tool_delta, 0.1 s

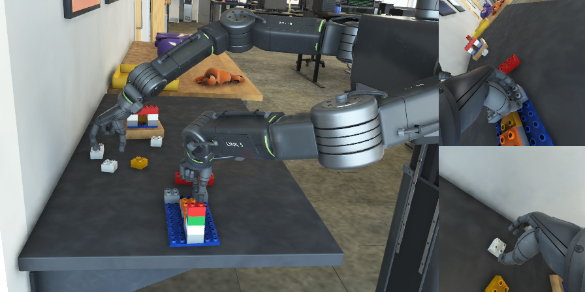R -255 399 1025, 0 100 1, -100 0 9, 52, tips 12 7 104, 20 72 105, 5 71 106, -8 34 56, -18 33 50. L -15 441 879, 0 100 0, 19 0 -98, 25, tips 13 -21 104, 19 -58 105, 6 -58 104, -9 -36 47, -19 -35 43. Base. Camera 465, 2 35 94, 100 -7 0

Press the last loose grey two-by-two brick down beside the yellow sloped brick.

R500501501500500500501t500500501i500500500m500501500r500500500l500500500 L500500509500500500485t505459478i498522492m498520492r500501499l500501499 B500500500
